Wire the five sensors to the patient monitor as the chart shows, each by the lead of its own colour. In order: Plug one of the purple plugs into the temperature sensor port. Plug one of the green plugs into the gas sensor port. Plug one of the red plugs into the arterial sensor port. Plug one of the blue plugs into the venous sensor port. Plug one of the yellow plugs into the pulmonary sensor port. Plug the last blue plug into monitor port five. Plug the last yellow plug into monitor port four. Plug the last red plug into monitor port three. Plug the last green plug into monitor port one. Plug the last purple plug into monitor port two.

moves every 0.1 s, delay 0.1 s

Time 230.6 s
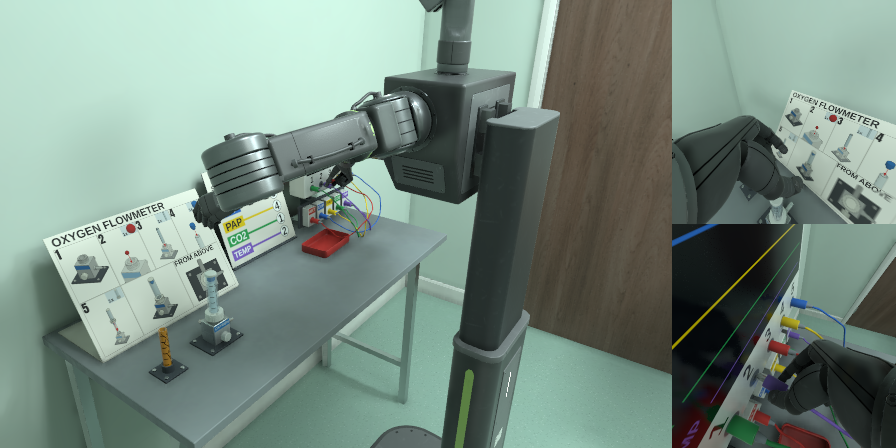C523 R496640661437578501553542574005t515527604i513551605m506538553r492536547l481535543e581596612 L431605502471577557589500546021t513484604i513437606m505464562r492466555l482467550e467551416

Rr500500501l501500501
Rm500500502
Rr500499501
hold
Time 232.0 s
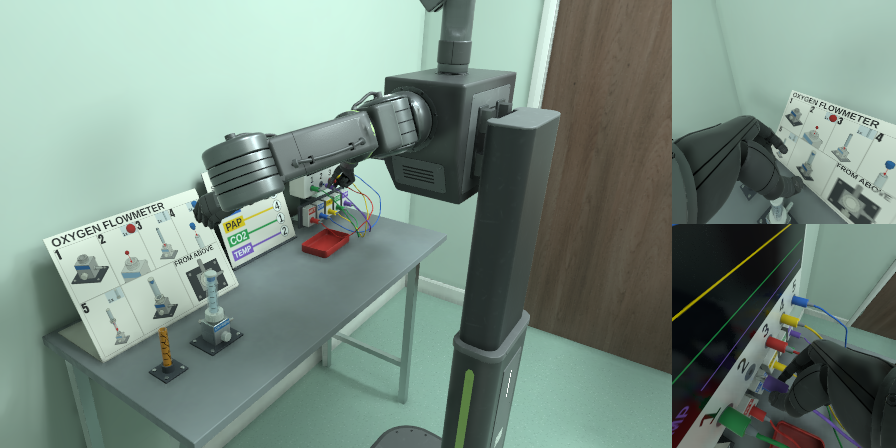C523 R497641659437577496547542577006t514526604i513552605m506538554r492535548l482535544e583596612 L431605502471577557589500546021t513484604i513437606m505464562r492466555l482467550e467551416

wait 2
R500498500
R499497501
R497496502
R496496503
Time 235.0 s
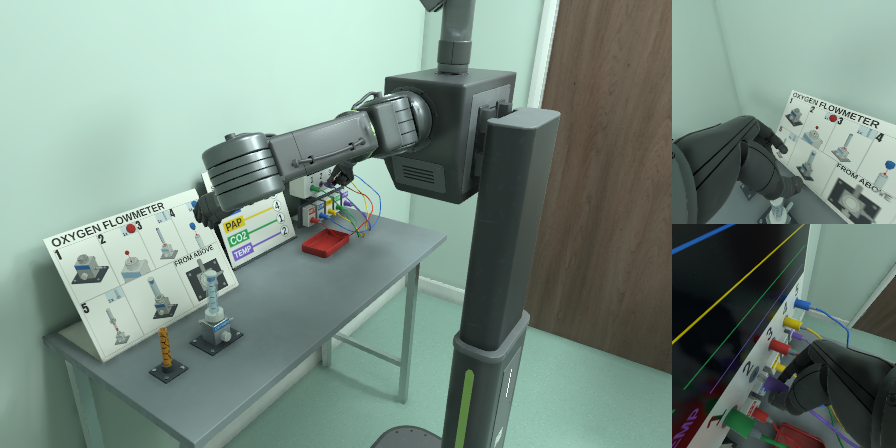C523 R496639660437577497547542578006t514526605i513551605m505538554r492536548l482535543e582596612 L431605502471577557589500546021t513484604i513437606m505464562r492466555l482467550e467551416

R501500500
R500501500
R499503501
R497504502
R497503503
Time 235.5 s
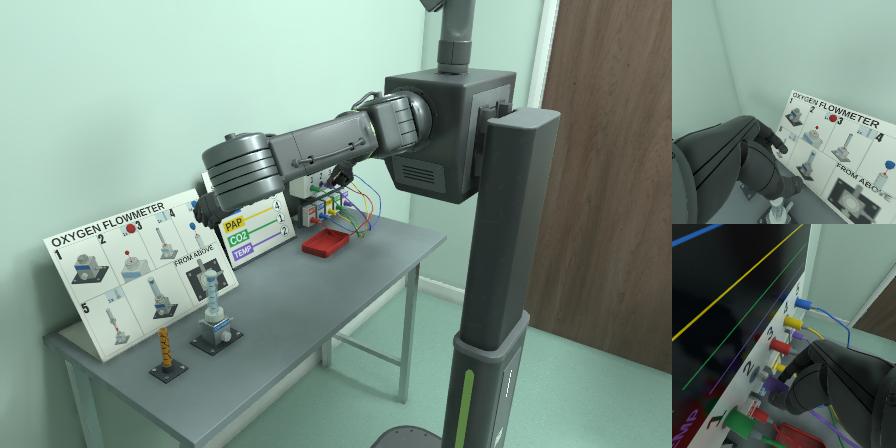C523 R496640661437577497547542578006t514526605i513551605m505538554r492536548l482535544e582596612 L431605502471577557589500546021t513484604i513437606m505464562r492466555l482467550e467551416

R496502503
R497500502
R497499502
R498499502
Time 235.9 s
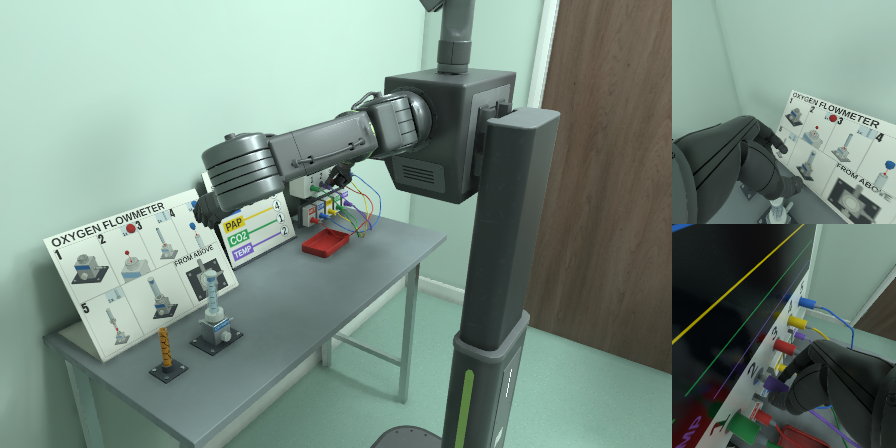C523 R494641662437577497547542578006t514526605i513551605m505538554r492536548l482535544e580596612 L431605502471577557589500546021t513484604i513437606m505464562r492466555l482467550e467551416

hold
R499499501t501507498i501493498m500500501r500499501
Rt502509497i502491497
Rt502510497i502490497m500500499r500500499
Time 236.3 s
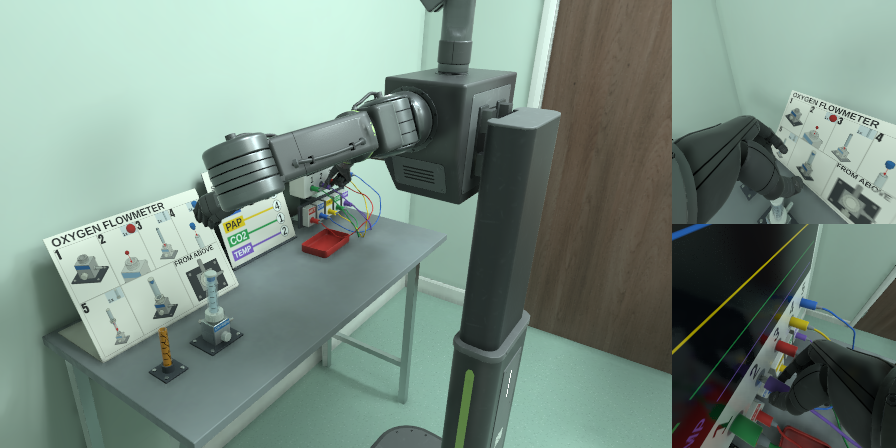C523 R494641662437577497547542578006t513526605i513552605m505538554r492536548l482535544e579596612 L431605502471577557589500546021t513484604i513437606m505464562r492466555l482467550e467551416

Rt502511497i502488496l500500499
Rt503512496i502486495
Rt503514495i502485494
Rt504521492i504479491
Rt504524490i505476489
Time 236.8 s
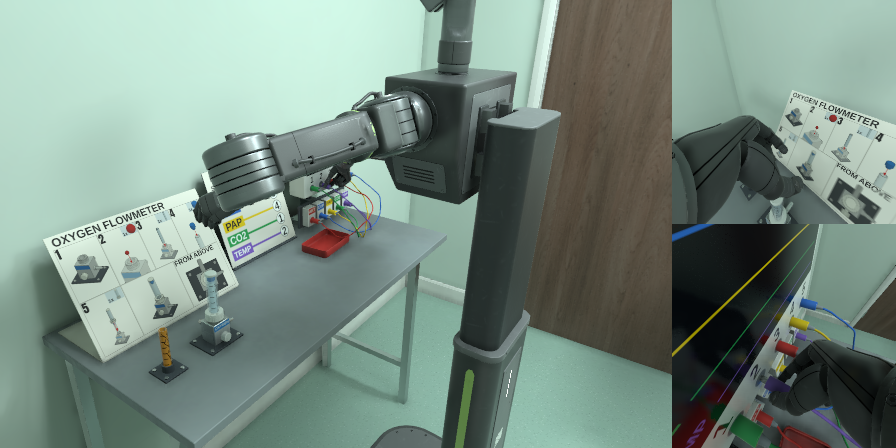C523 R494641662437577497547542578005t513527604i513551605m505538553r492536547l481535543e579596612 L431605502471577557589500546021t513484604i513437606m505464562r492466555l482467550e467551416

R499499501t504525489i505475488
R498498501
R497498502
R496498502
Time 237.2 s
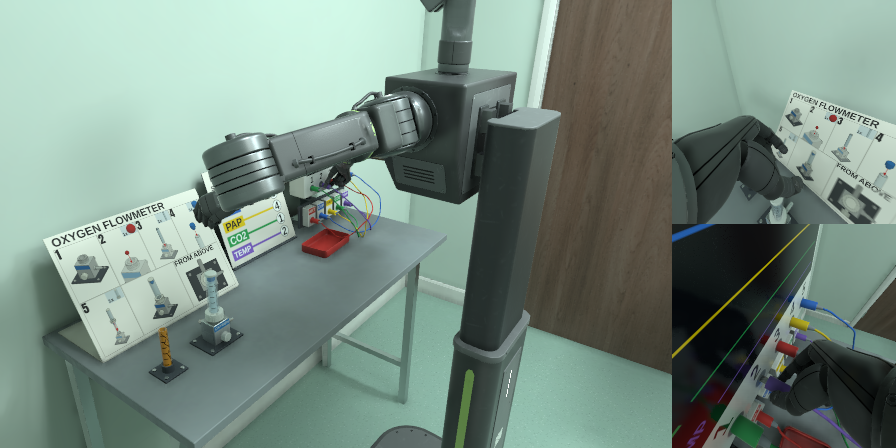C523 R493641662437577497547542578004t512528604i513551605m505538553r492536547l481535543e578596612 L431605502471577557589500546021t513484604i513437606m505464562r492466555l482467550e467551416

R495498503
R495498503
R495498503
R495499502
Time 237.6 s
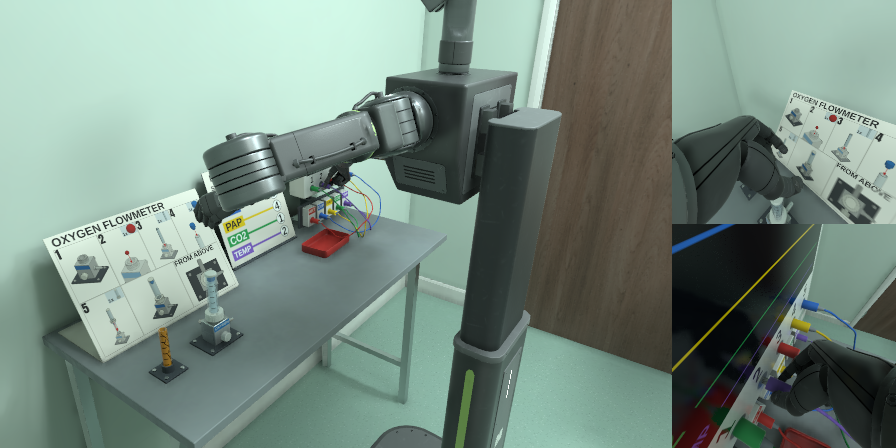C523 R493641663437578497547542578004t511528604i513551605m505538553r492536547l481535543e577595612 L431605502470577557589500546021t513484604i513437606m505464562r492466555l482467550e467551416

hold
Rt508524490
hold
hold
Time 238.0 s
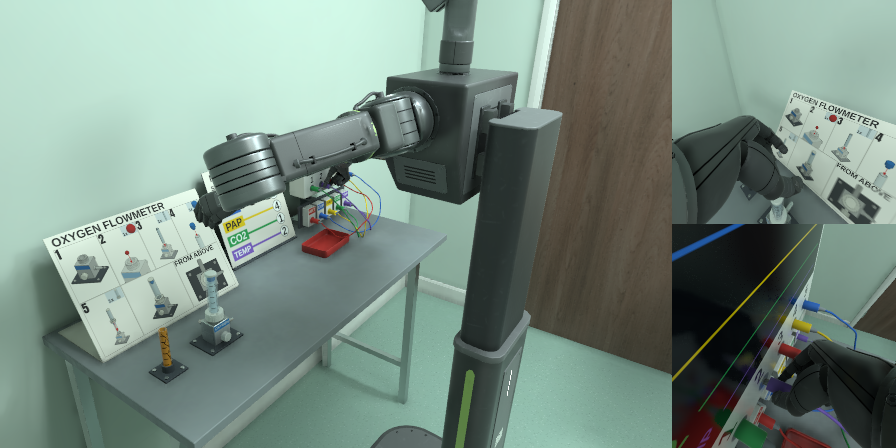C523 R493641663437578497547542578004t511528604i513551605m505538553r492536547l481535543e576595612 L431604502470577557589500546021t513484604i513437606m505464562r492466555l482467550e467551416

R497499500t504513496i502487495
R498499500t499500500i500499500
Rt500499500i500501500
Rt501498500i500501500
R501500498t501498500i500501500e501497502
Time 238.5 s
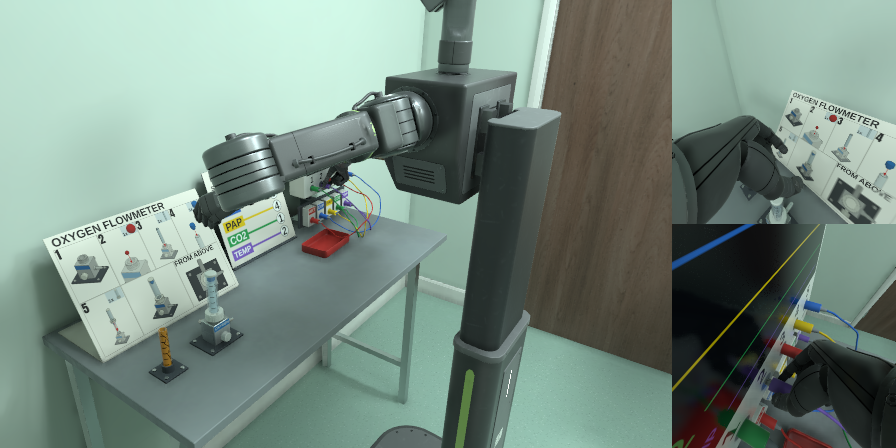C523 R492641663437577497547542578006t509527604i513554606m505538553r492536547l481535543e576595612 L431605502471577557589500546021t513484604i513437606m505464562r492466555l482467550e467551416

R504499497500500500500t500497500i500501500
R506499496t500497500i500503500
R508500494499501499500i500503499
R511502492498502498500t500498500i500501500
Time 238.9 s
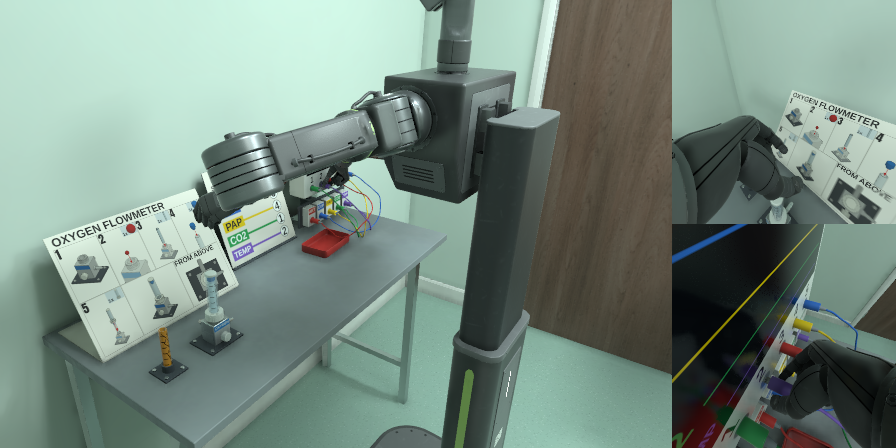C523 R492641663437577497547542578010t510524604i513556606m505538553r492536547l481535543e577595613 L431605502471577557589500546021t513484604i513437606m505464562r492466555l482467550e467551416

R513502490498503497500t501498500m500499504r500499504l501498502
R514503489498503497500t502499500m500500505r500499503l501498505
R514503489498502497500m500500505r500498503l500499503
R512502491499502498500r500499504l500500502
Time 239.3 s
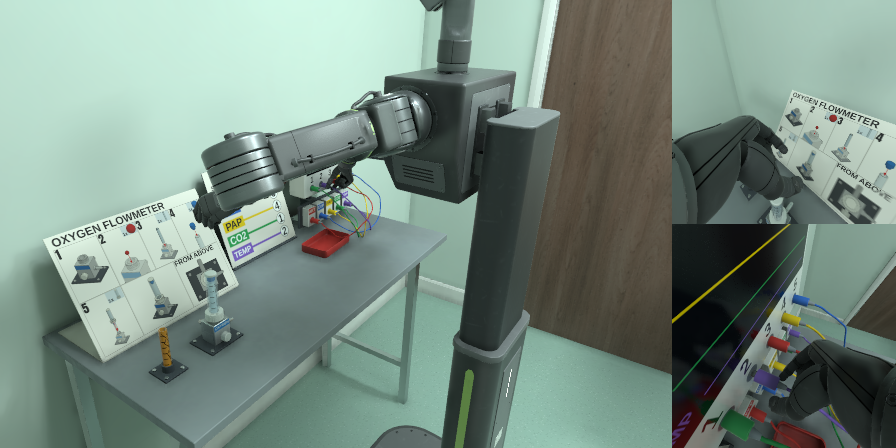C523 R497642660439579497551542575013t511522604i513557606m505537557r492535550l482533546e580595612 L431605502471577557589500546021t513484604i513437606m505464562r492466555l482467550e467551416

R509501494m500500502l500500501
R505500497499501499500m500500502
Rr500500502l500500501
Rm500500502l500500501
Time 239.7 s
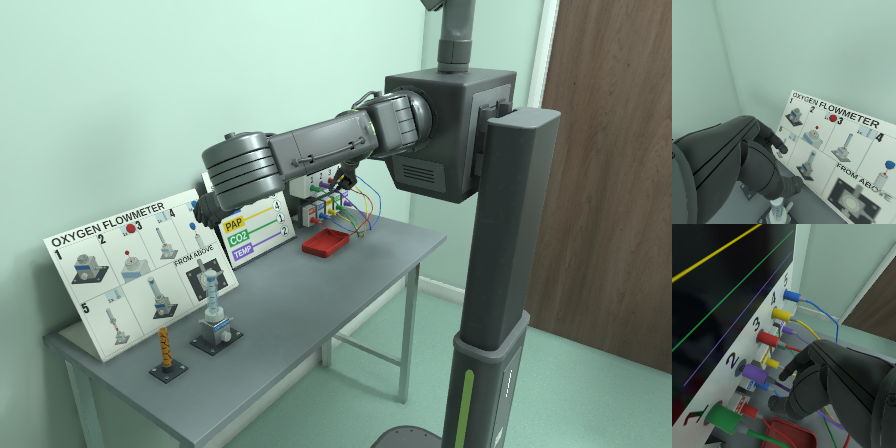C523 R499642658440580497553542574013t512522604i513557606m505537559r492534554l482533547e583596612 L431605502471577557589500546021t513484604i513437606m505464562r492466555l482467550e467551416

Rl501500501
Rl501500502
Rm500500501
Rt501504501i500494500
hold
R501500499t501504500i501493499
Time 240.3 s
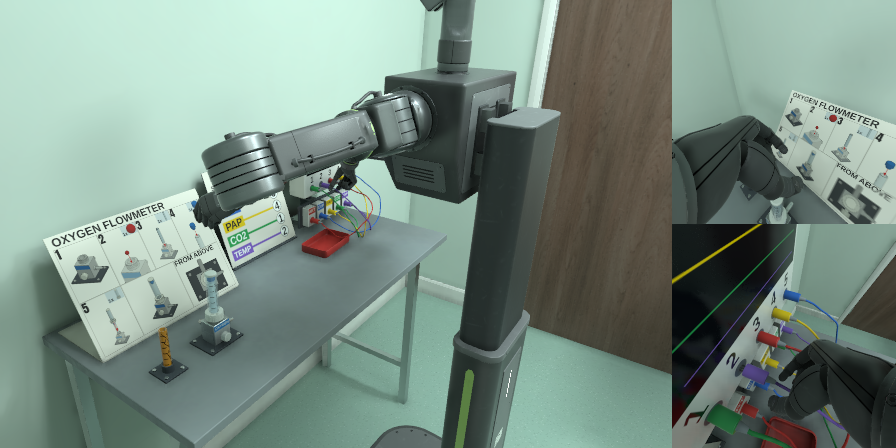C523 R499642658441580497553542574011t512523604i513556606m506537562r492534555l482533550e583596612 L431605502471577557589500546021t513484604i513437606m505464562r492466555l482467550e467551416

Rt500505500i501493500
Rt500505500
Rt500505500i501495500
Rt500505500i501494499
